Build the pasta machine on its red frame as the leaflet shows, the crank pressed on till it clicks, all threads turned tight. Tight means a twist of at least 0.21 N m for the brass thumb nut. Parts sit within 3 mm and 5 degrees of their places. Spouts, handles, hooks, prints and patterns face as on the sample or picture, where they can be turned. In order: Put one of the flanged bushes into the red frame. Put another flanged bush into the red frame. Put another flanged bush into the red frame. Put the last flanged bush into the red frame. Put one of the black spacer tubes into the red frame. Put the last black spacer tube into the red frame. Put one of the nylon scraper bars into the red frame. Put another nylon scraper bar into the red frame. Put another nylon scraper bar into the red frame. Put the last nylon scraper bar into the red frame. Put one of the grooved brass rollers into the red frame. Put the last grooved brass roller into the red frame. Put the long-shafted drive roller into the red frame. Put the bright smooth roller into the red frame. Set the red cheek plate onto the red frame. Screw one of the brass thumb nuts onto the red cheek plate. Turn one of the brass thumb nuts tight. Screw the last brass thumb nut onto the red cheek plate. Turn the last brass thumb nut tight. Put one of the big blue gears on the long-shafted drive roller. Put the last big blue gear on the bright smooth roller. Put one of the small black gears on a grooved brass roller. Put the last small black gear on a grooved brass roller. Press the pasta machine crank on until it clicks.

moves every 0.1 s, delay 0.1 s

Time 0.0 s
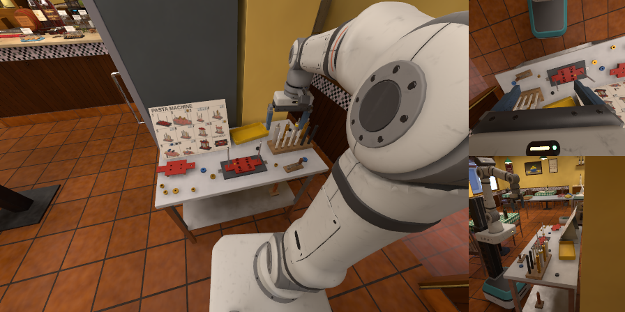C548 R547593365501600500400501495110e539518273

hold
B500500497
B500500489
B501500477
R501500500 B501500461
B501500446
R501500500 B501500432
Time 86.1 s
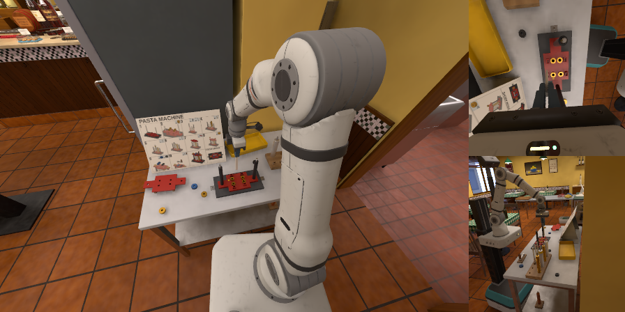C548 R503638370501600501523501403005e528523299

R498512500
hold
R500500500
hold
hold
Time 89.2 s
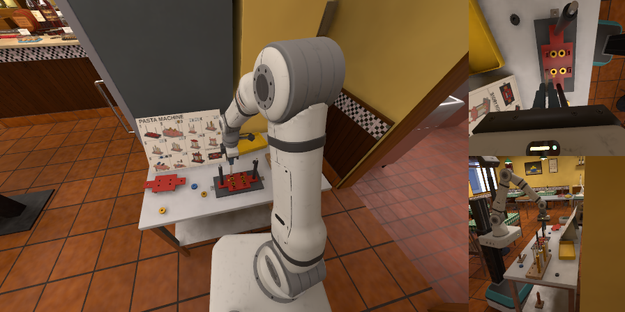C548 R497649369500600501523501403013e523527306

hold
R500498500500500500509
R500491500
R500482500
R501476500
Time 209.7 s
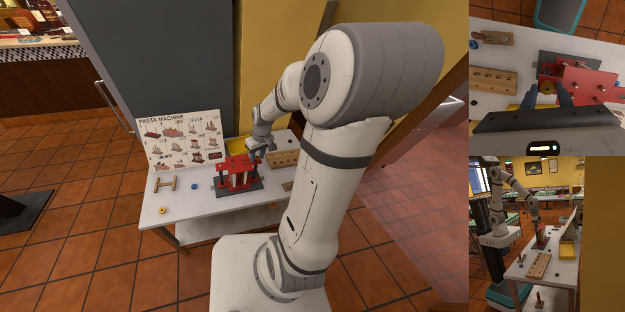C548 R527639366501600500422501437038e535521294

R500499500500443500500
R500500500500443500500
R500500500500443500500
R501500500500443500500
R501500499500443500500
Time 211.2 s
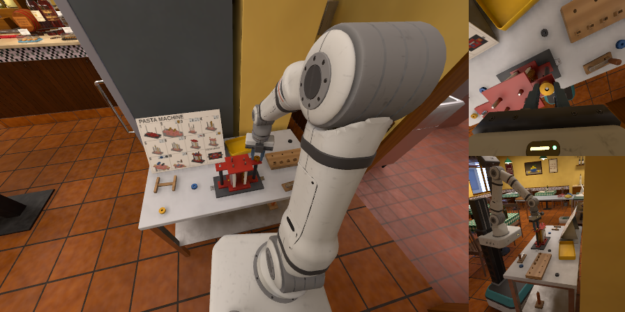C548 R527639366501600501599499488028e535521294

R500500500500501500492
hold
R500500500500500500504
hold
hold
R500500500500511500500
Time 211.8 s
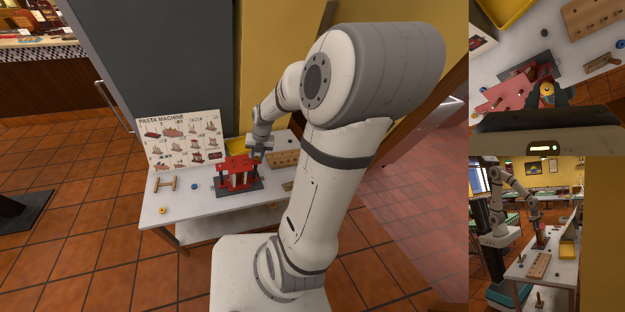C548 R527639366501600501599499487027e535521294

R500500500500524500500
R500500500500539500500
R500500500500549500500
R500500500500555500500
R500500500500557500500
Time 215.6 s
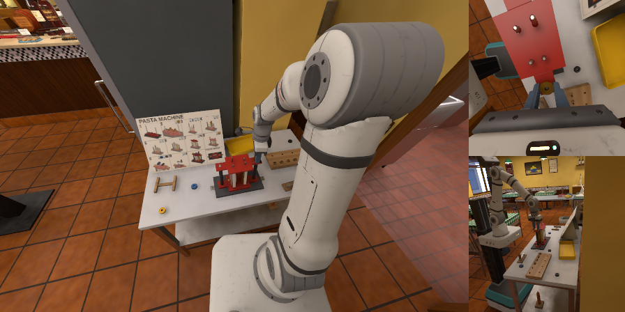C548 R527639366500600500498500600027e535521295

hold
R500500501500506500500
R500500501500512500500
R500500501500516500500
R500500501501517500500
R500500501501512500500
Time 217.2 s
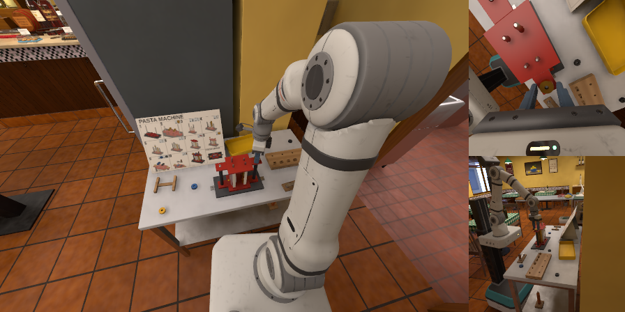C548 R527635366500600500520500598041e536521292

R487484495500490500500
R480489492500485500500
R475492489500482500500
R473494488500480500500
R472495488500479500500
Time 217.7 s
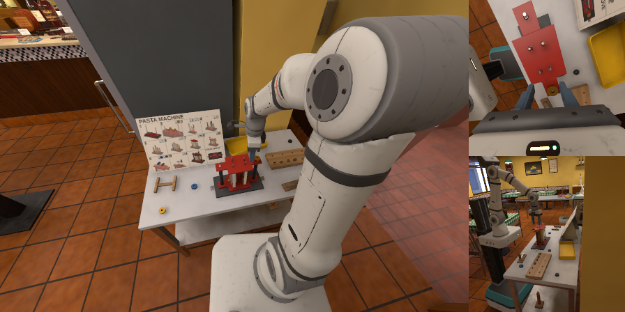C548 R517629362500600501494499600050e534519286

R472495489500479500500
R472495489500479500500
R472497489500480500500
R472499489499480501500
R472501489499480501500
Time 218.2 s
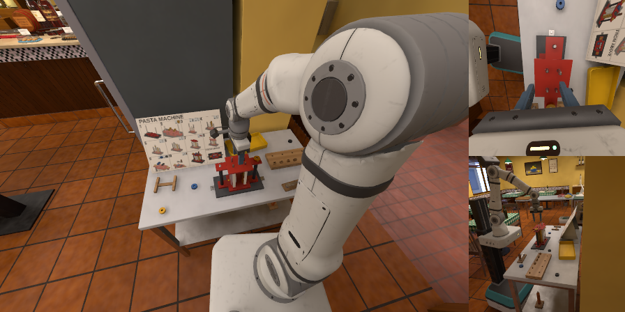C548 R503627356501600501459500591050e532519283

R472503489500479500500
R472506488500479500500
R472507488500479500500
R473509489500480501500
R473510489500480501500
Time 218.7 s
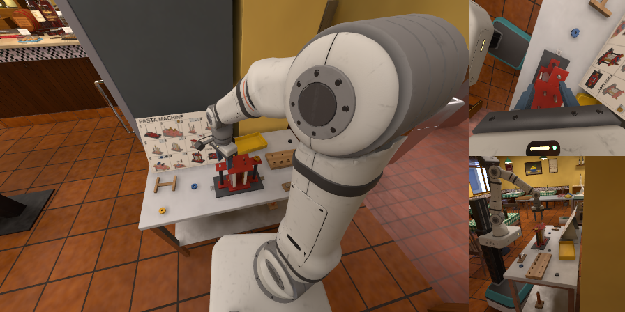C548 R489630350501600501429500571050e528519284

R472511488499480500500
R472511489500479500500
R472511489500479500500
R473511489500480501500
R472511489500480501500
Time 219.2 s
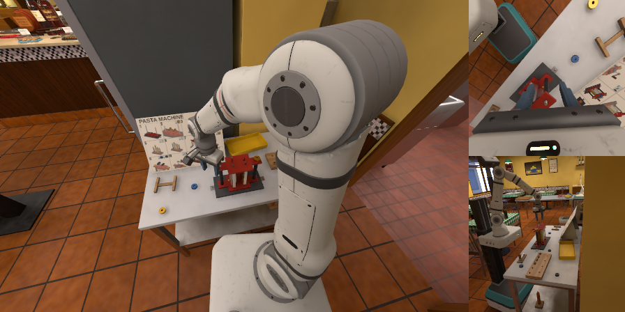C548 R476635345501600501410500544050e523521286

R472511489500480500500
R472511488500479500500
R472511488500479500500
R472511489499479501500
R472511489499480500500
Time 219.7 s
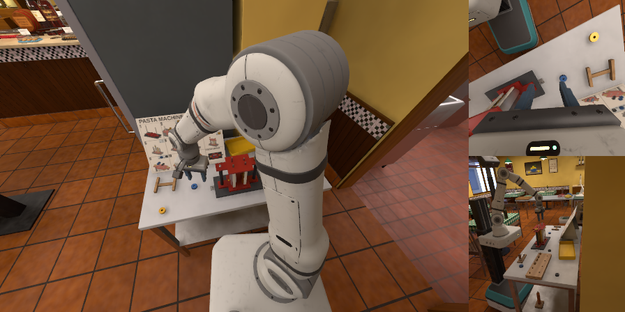C548 R462641339501600501400501509050e515523289

R472511489500480500500
R472511489500480500500
R472511488500479501500
R472511489500479501500
R472511489500479501500
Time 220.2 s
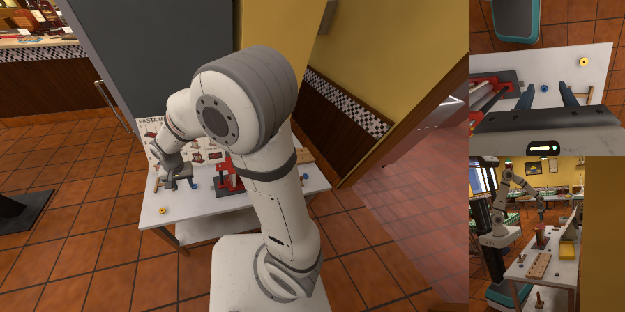C548 R447647333500600501404500473050e505527291

R473511489500480500500
R472511489500480500500
R472511488500480500500
R472511488500479500500
R472510489500479500500
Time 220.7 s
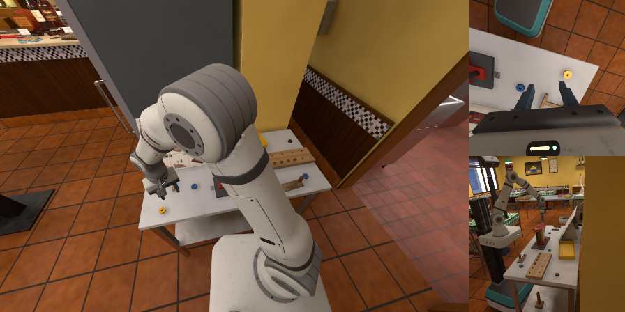C548 R432653327500600501421501438050e492532292

R473511489500480501500
R475511490500481501500
R479513491500484500500
R484515494500488500500
R491518496
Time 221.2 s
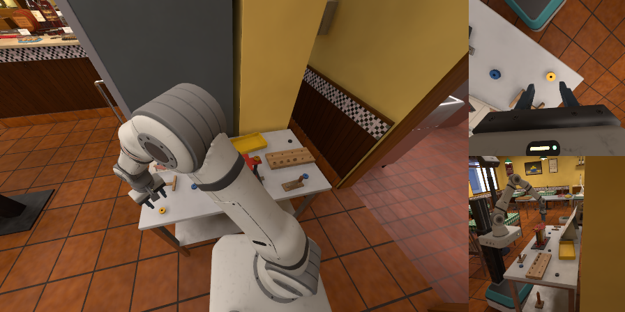C548 R420660322500600501444501417050e483538292

R496518499500498501500
R500512500
R500505500
hold
hold
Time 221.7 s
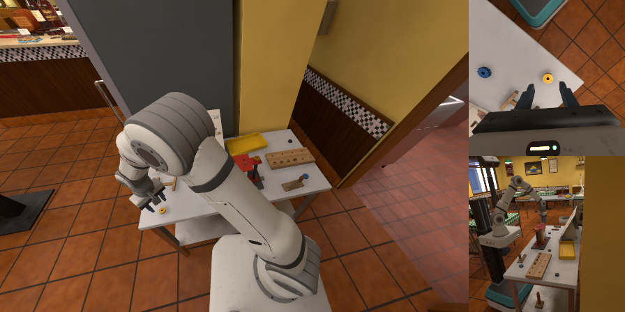C548 R419665322500600501445501416050e480541293

hold
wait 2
R499508501500500500492
R497517501
R496527502
R496531502
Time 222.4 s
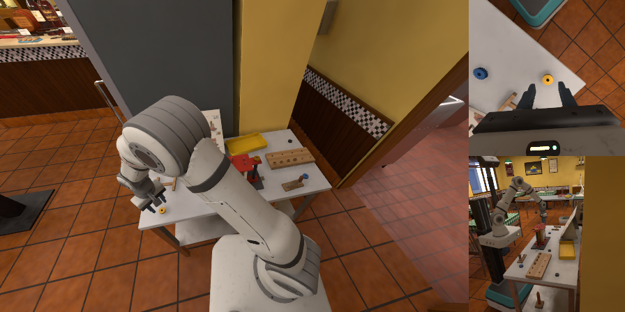C548 R419669322500600501445501416042e478542294

R498529501
R499523500
R500515500500500500500
R501510500
R500505500
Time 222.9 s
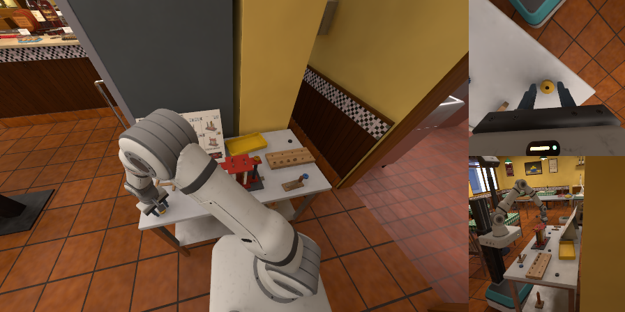C548 R418681322500600501445501416042e471550297

hold
hold
R500499500500500500478
hold
hold
hold
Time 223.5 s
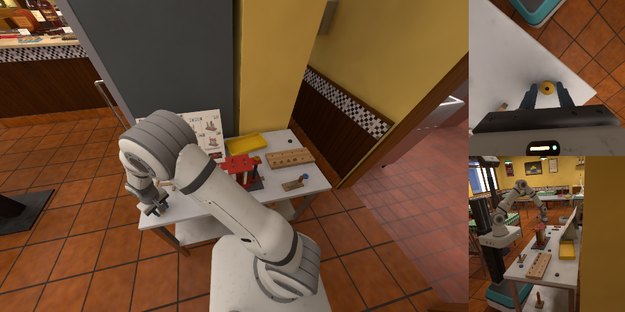C548 R418682322500600501445501416034e471550297

hold
hold
hold
R500500500500500500493
R500500500500500500504
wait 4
R501489500
R504477502500499500500
R514468507500494500500
R525466512500489500500
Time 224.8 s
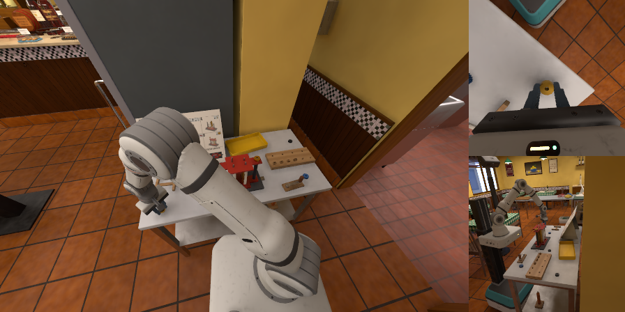C548 R418678322500600501445501416027e473548296

R534466517500485500500
R539466519500483499500
R541466520500482499500
R541466521500482499500
R542466520500482500500
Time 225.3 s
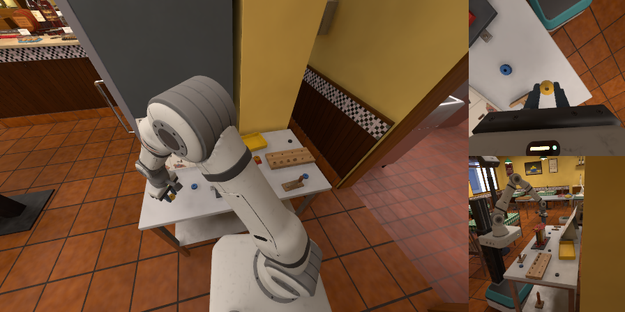C548 R437659332500600501471501404027e494533296

R541466520500482500500
R541466520500482500500
R541466521500482499500
R541466521500482499500
R541466520500482499500
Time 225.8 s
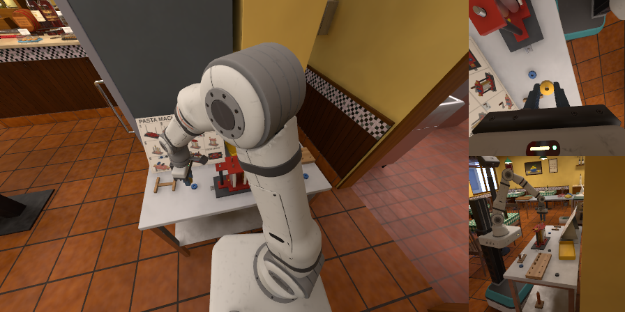C548 R456644341500600501499501400027e509526293

R540466520500482499500
R540466520500482500500
R539467520500482500500
R537470519500484500500
R529479515500487499500
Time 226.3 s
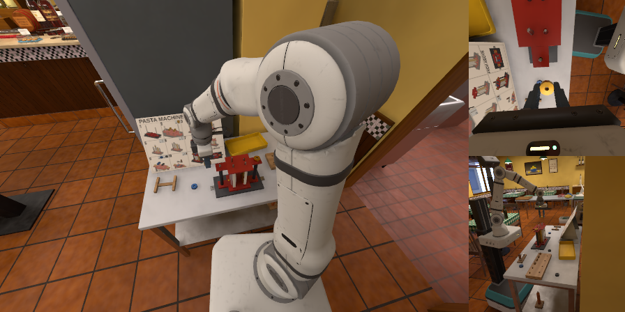C548 R478625353500600500533500406027e525520286

R521489511501490499500
R512502507501494499500
R506510503
R501510501
R500505500500500500500
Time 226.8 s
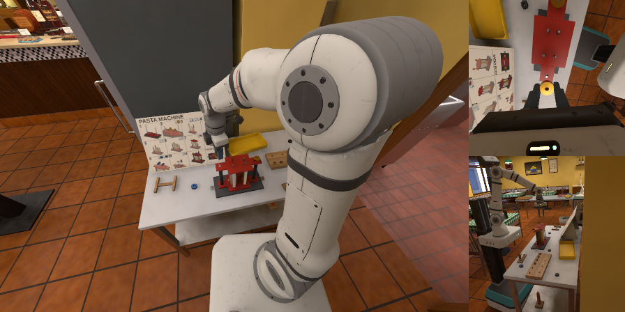C548 R486623357501600501544501410027e527520286

hold
hold
hold
R500507500
R500516500
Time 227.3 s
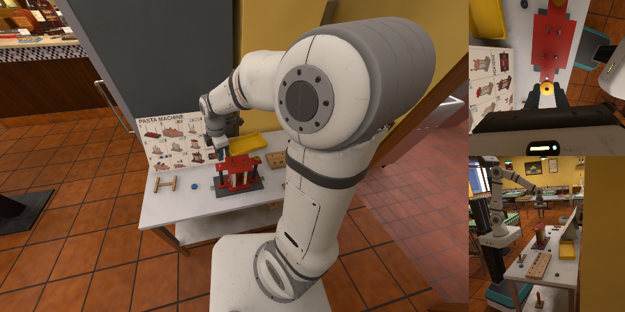C548 R486624357501600501544501410027e527520286

R500524500
R500525500
R500521500
R500516500
R500511500
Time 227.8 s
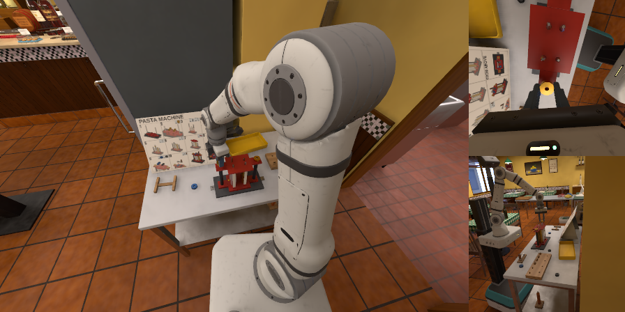C548 R486636357501600501544500410027e523522292

R500508499500502500500
R501506500500511500500
R501503500500523500500
R501503500500538500500
R501503500500550500500
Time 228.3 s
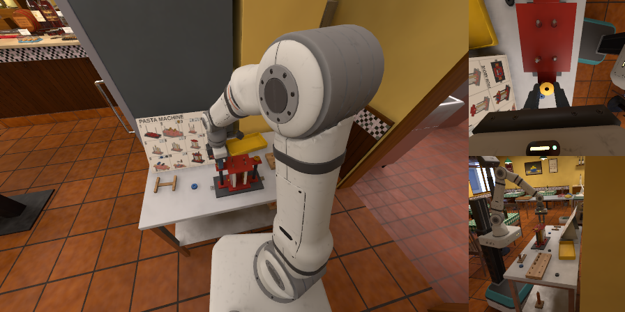C548 R486637357500600501517501401027e523522293

R501503501500557500500
R501503501500558500500
R501503501500558500500
R501502501500558500500
R501502501500558500500
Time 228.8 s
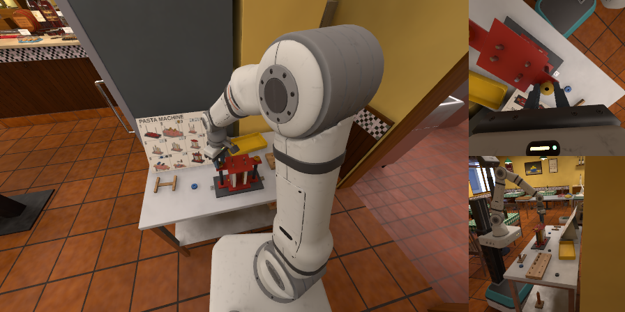C548 R486637357500600501427501431027e523522293

R501502501500558500500
R501502501500558500500
R501502501500558500500
R501502501500559500500
R502502501500559500500
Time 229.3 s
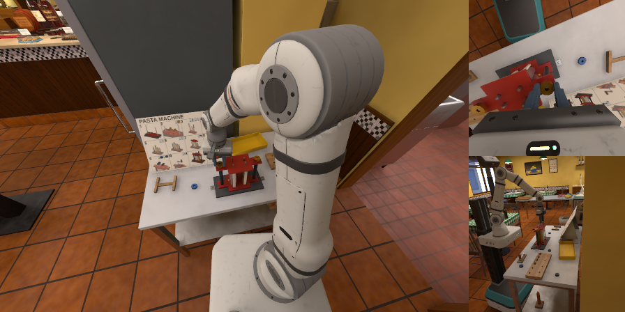C548 R485637357500600501403500524027e523522293

R502502501500558500500
R502502501500558500500
R502502501500558500500
R502502501500558500500
R502502501500558500500
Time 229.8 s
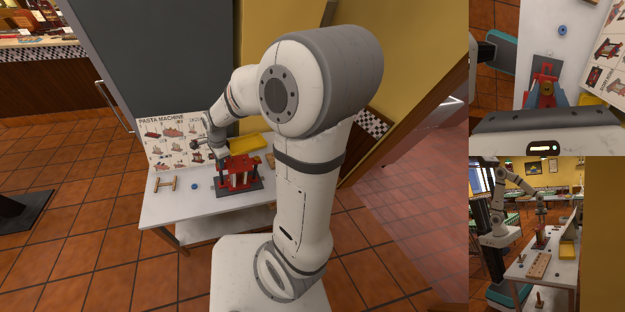C548 R485638357500600501468499595027e523522293

R502502501500558499500
R502502501500558499500
R502502501500557500500
R502502501500548500500
R502502500500535499500
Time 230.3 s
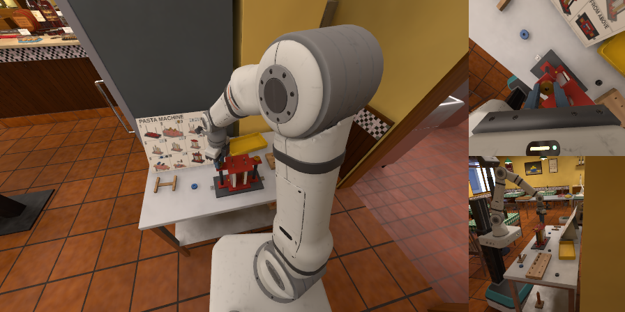C548 R485638357500600501558500581027e523522293

R502502500500519499500
hold
R502502500500502500500
hold
hold
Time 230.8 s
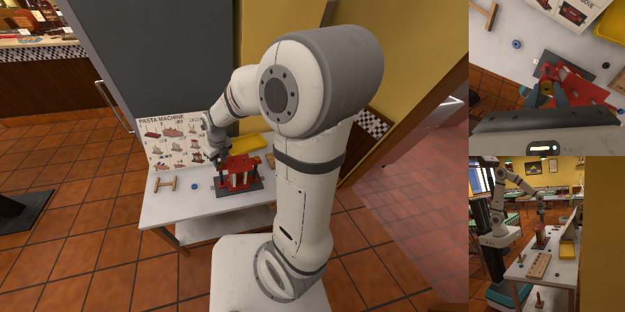C548 R485638357500600501571500570027e523522293

R502501500500500499511
R501500500
R501499501
hold
R500499500
hold
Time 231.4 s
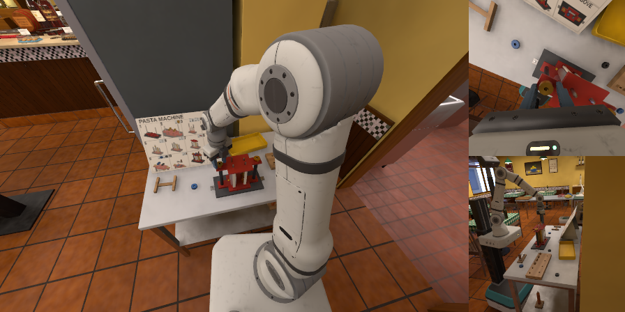C548 R486637357500600501571499570038e523522293

hold
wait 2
R500500500500489500500
R500500500500476500500
R500500500499461500500
R500500500499450500500
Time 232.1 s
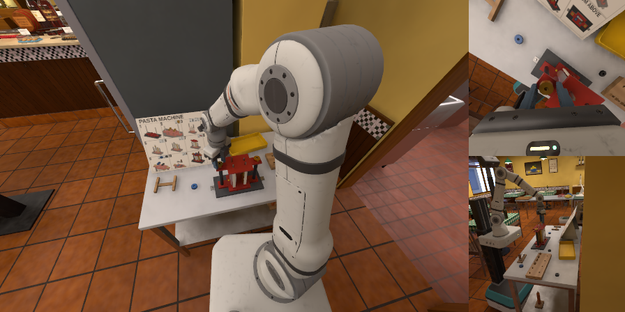C548 R485637357501600501547499588038e523522293

R500500500500444500500
R500500500500443500500
R500500499500443500500
R500500500500443500500
R500500500500443500500
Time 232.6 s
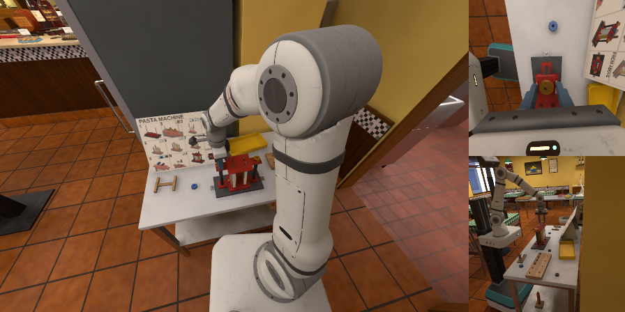C548 R485638357501600501453499588038e523522293

R501499500499443500500
R500500500499443500500
R500500500500442500500
R500500500500442500500
R500499500500443500500
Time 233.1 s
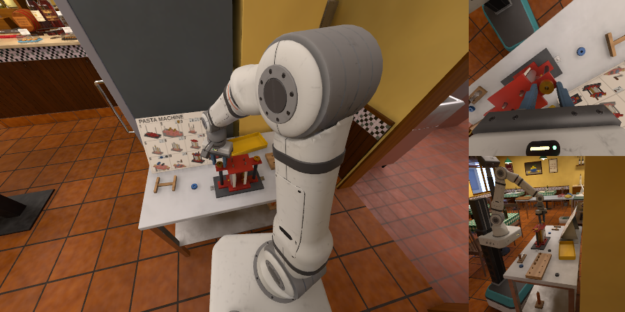C548 R486638357501600501402500518038e523522293

R500500500500443500500
R500500500500443500500
R500500499500443500500
R500500500500443500500
R500500500500443500500
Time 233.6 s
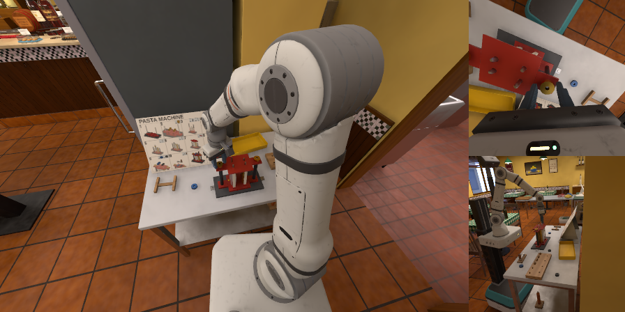C548 R485637357500600501438501421038e523522293

R500500500500442500500
R500500500500442500500
R500500500500443500500
R500500500500443500500
R500499500500443500500
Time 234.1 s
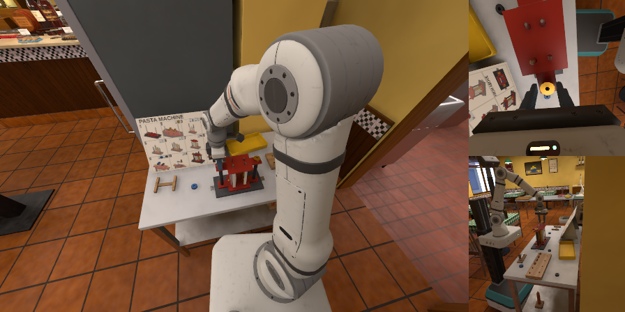C548 R485638357500600501533501405038e523522293

R501499500500443500500
R501500500500443500500
R500500500500443500500
R500500500500442500500
R500500500500442500500
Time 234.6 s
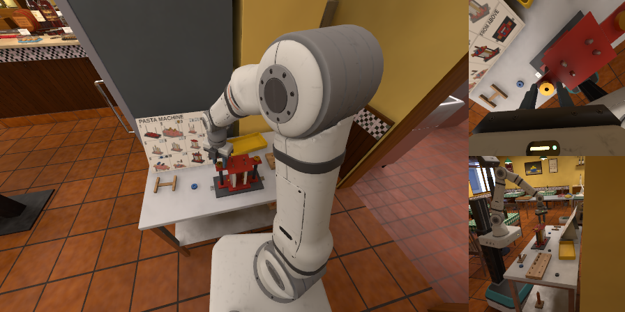C548 R486637357500600500597500476038e523522293

R500500500500446500483
R500500500500464500500
R500500500500483500500
R501500500500495500500
hold
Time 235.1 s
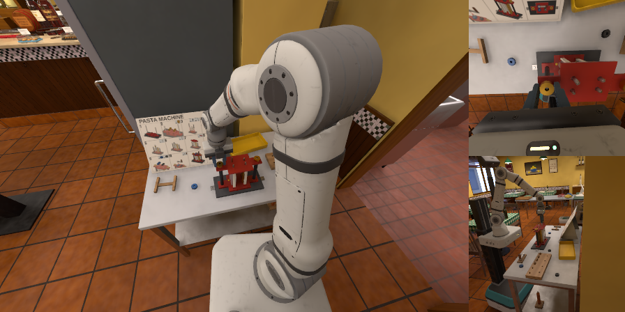C548 R485637357500600500596500529029e523522293

R501500500500500500492
hold
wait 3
R501500500500512500500
R501500500500525500500
R501500500500540500500
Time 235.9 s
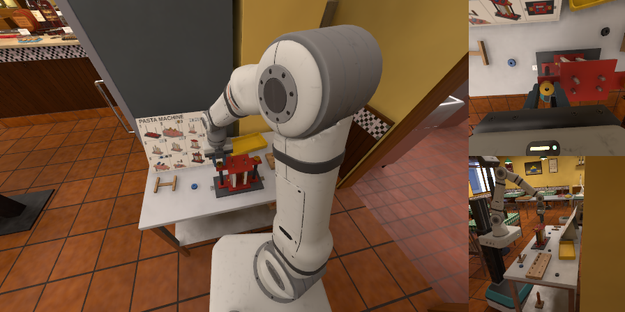C548 R485637357500600500599500515029e523522293

R501500499500550500500
R501500499500556500500
R500500500500557500500
R500500500500557500500
R500500500500557500500
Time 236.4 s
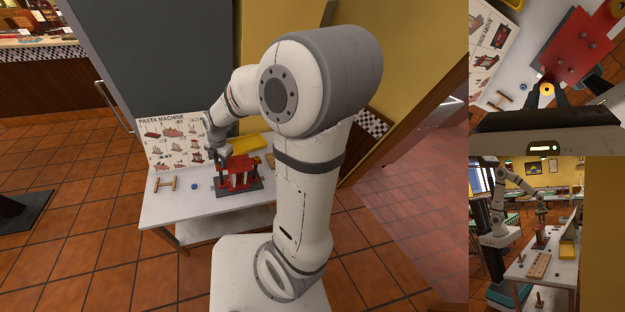C548 R486638357500600500578500437029e523522293

R500500500500558500500
R499500500500558500500
R499500500500558500500
R499500501500557500500
R499500501500557500500
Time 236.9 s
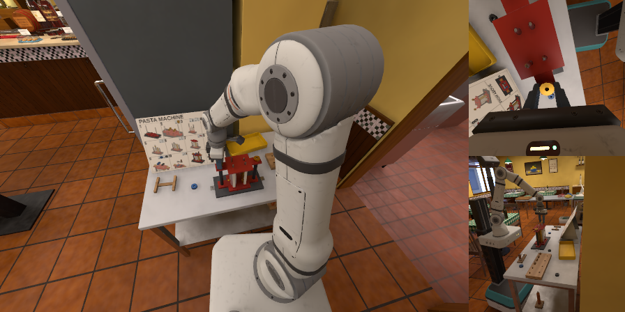C548 R486638357500600501489501401029e523522293

R499500501500557500500
R499500502500558500500
R499500502500558500500
R500500502501557500500
R500500502501557500500
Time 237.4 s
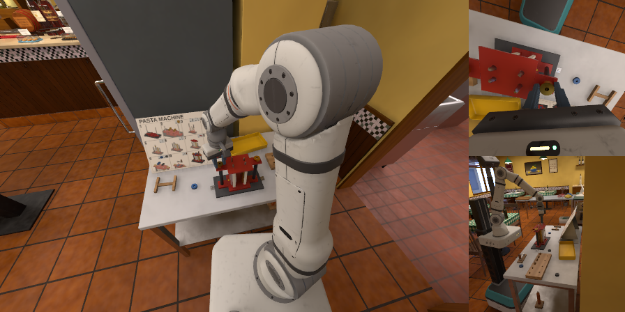C548 R486638357500600500407500464029e523522293

R500500502501557500500
R500500502500558500500
R501500503500558500500
R501500502500557499500
R501500502501557499500
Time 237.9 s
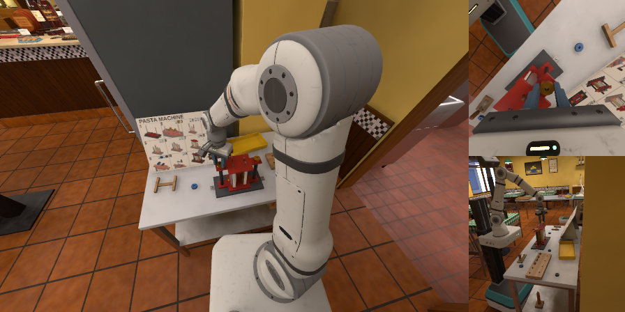C548 R485638357500600500414500551028e523522293

R500500500501557499500
R500500501500558500500
R500500501500558500500
R500500501501557500500
R500500501501557500500
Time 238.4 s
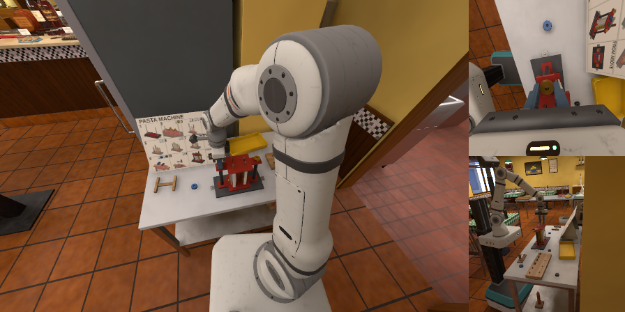C548 R486638357500600500496500600027e523522293

R500500501500557500500
R500500501500554500511
R500500501500537499500
R500500501501518499500
R500500501
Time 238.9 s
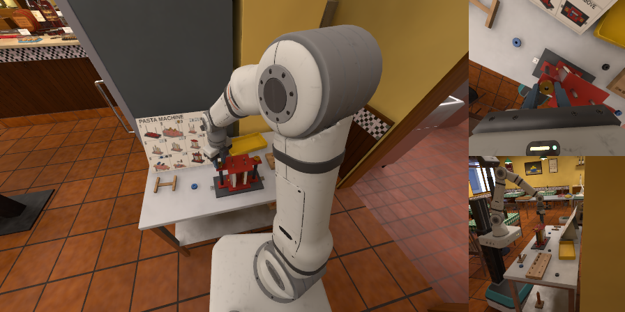C548 R486638357501600500570500571035e523522293

hold
hold
hold
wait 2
R500500500500489500500
R500500500500476500500
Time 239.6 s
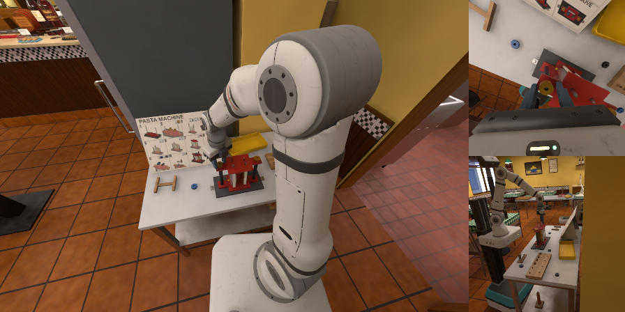C548 R486638357501600501571499570038e523522293

R500500500499461500500
R500500500499450500500
R500500500500444500500
R500500500500443501500
R500499499500443500500
